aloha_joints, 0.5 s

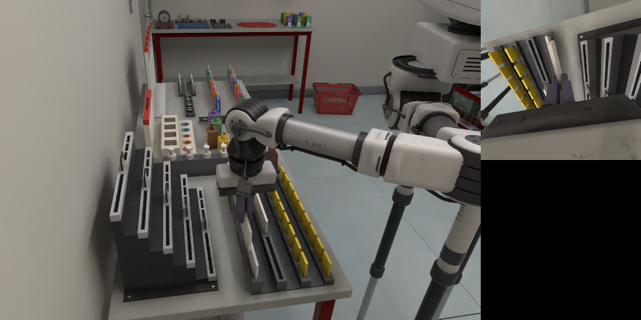R joints -89 98 87 116 81 89 49, 618 217 153, 0 -1 -100, 97 22 -1, 5. Torso joints 665. Base. Camera 610 822 656, 3 -86 -52, -100 -5 3
[-1.545, 1.709, 1.518, 2.026, 1.414, 1.557, 0.860, 0.04, 0.665, 0.000, 0.000, 0.000]

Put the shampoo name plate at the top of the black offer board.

[-1.191, 1.808, 1.478, 1.499, 1.340, 1.679, 1.013, 0.00, 0.665, 0.000, 0.000, 0.000]
